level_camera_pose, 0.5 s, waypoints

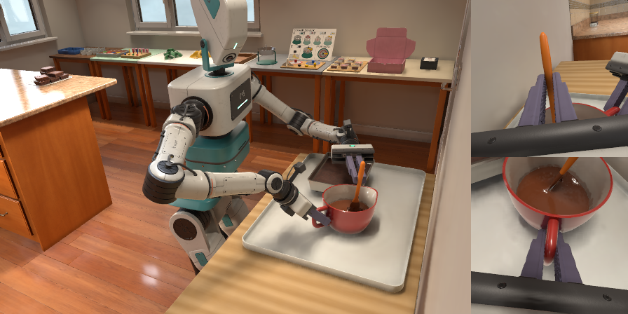R 224 710 974, 65 71 26, 37 0 -93, 14. L 326 575 981, -11 7 -99, -99 0 11, 12. Base. Camera 762, -3 44 90, 100 7 0
R556678494565571526537500407014 L582644495489507401401500511012 B500500500

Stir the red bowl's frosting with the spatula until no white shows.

R556678494565571526537500407000 L577644498488507401401500512000
